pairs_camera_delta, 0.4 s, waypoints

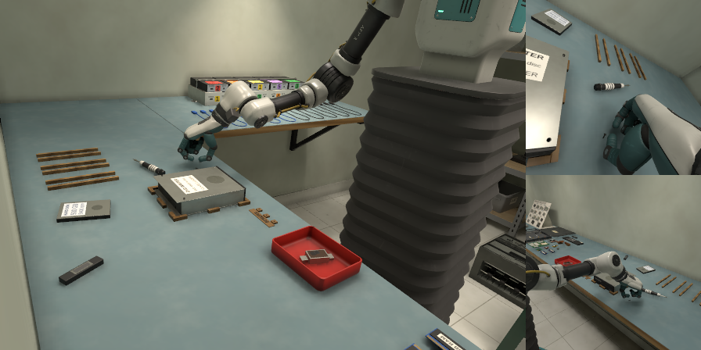R -189 -36 1066, -14 92 38, -99 -10 -11, 3, tips 18 34 106, 18 60 107, 6 43 74, -10 40 66, -21 39 59. Base. Camera 1226, 9 -91 -40

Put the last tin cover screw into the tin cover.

position x=-2 y=+2 z=+1 rotation rx=+0.9 ry=-29.1 rz=-13.4 grip=-1 thumb thumb_x=+0 thumb_y=+0 thumb_z=+0 index index_x=+0 index_y=+0 index_z=+0 middle middle_x=+0 middle_y=+0 middle_z=+0 ring ring_x=+0 ring_y=+0 ring_z=+0 little little_x=+0 little_y=+0 little_z=-1 | base forward=+0 left=+0 turn_left=+0.0
